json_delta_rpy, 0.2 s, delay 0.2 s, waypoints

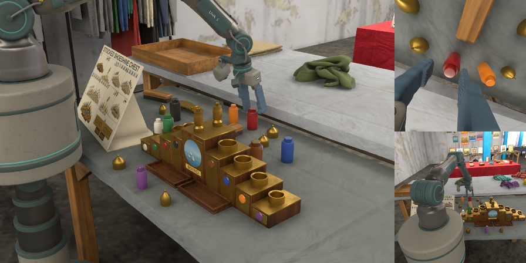R 762 -61 797, 19 7 -98, -33 94 0, 55. Base. Camera -52 -1373 1340, 39 84 -38, 90 -43 -3

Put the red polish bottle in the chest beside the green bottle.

{"arm": {"position": {"x": 0.4, "y": -0.5, "z": -29.9}, "rotation": {"roll": 0.4, "pitch": -0.2, "yaw": -0.5}}, "base": {"forward": 0.5, "left": 0.8, "turn_left": 0.0}}
